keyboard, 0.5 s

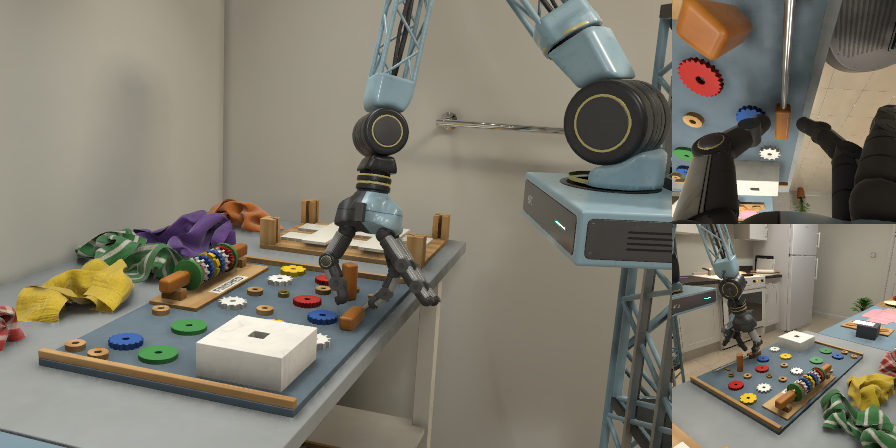R 57 404 1281, -9 96 -26, 94 0 -34, 35, tips 0 -31 176, 30 121 160, 0 27 178, -30 122 160. Camera 1243, 1 22 98, 100 -4 0

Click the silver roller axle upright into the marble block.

> d1 f21 w1 x3 thumb 0 -3 2 index 0 2 -1 middle 0 5 2 ring 0 1 -2
